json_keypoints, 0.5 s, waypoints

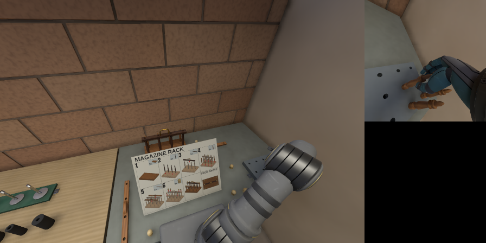R 279 -516 125, 3 -4 -100, 51 -86 5, 22, tips 13 23 104, 20 58 105, 6 58 105. Base. Camera 22 134 720, 76 -22 -61, -28 -96 0
{"arm": {"points": [275.7, -510.5, 245.1, 268.2, -497.5, 124.2, 289.7, -533.9, 126.3], "thumb": [12.9, 23.0, 104.0], "index": [19.6, 58.3, 105.0], "middle": [5.5, 57.5, 105.1]}, "base": [0.0, 0.0, 0.000]}

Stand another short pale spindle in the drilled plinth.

{"arm": {"points": [275.9, -510.5, 241.6, 271.1, -502.2, 121.0, 287.2, -529.4, 122.6], "thumb": [13.3, 26.9, 103.7], "index": [19.9, 52.4, 105.0], "middle": [5.5, 50.3, 105.1]}, "base": [0.7, 0.0, 0.000]}
